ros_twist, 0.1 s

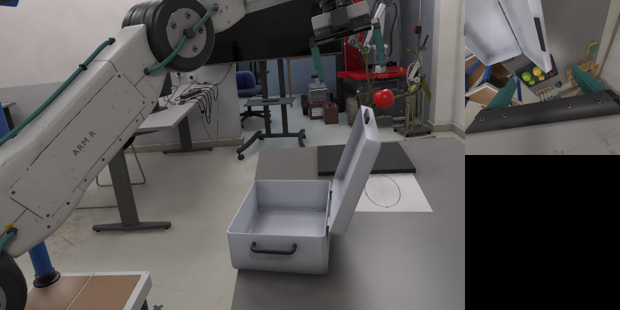R 773 462 424, 12 -38 -92, 97 -14 19, 110. Camera 644 -366 537, -16 93 -32, 99 13 -12

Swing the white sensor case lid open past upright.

finished: true
